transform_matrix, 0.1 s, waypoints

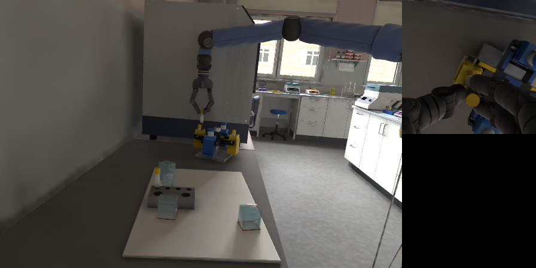R 844 -703 233, -1 0 -100, -100 6 1, 4, tips 0 -14 177, 15 10 177, -15 16 178. Base. Camera 934 781 463, -6 -97 -24, -100 5 7
matrix: -0.063 -0.998 -0.015 0.844 -0.998 0.063 0.004 -0.703 -0.003 0.015 -1.000 0.233; gripper: 0.004; thumb: 0.000 -0.014 0.177; index: 0.015 0.010 0.177; middle: -0.015 0.016 0.178
base: 0.000 0.000 0.000

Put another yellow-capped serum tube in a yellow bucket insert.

matrix: -0.063 -0.998 -0.015 0.843 -0.998 0.063 0.004 -0.703 -0.003 0.015 -1.000 0.227; gripper: 0.000; thumb: 0.000 -0.010 0.175; index: 0.015 0.009 0.177; middle: -0.015 0.011 0.177
base: -0.001 0.000 0.000
